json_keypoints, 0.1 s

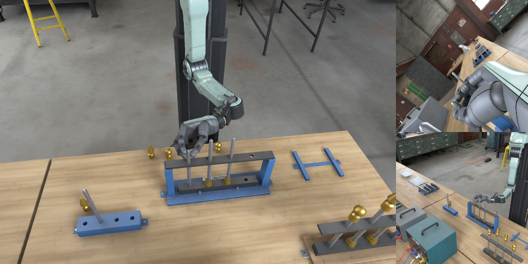R 595 52 220, 99 -4 -11, -4 -100 -1, 7, tips 20 43 149, 31 69 150, 8 69 150, -14 51 67. Camera 1143 149 881, -69 -9 -72, -13 99 1
{"arm": {"points": [475.8, 56.3, 233.0, 595.5, 65.3, 220.0, 594.4, 38.0, 219.9], "thumb": [20.0, 42.7, 148.7], "index": [30.7, 69.1, 149.8], "middle": [7.7, 69.3, 149.5], "ring": [-14.3, 51.4, 67.2]}}

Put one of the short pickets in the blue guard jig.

{"arm": {"points": [475.8, 56.4, 231.2, 595.4, 61.6, 217.9, 594.6, 41.7, 217.8], "thumb": [22.4, 52.0, 146.2], "index": [29.8, 64.3, 148.3], "middle": [7.4, 64.9, 147.6], "ring": [-14.3, 51.4, 67.1]}}
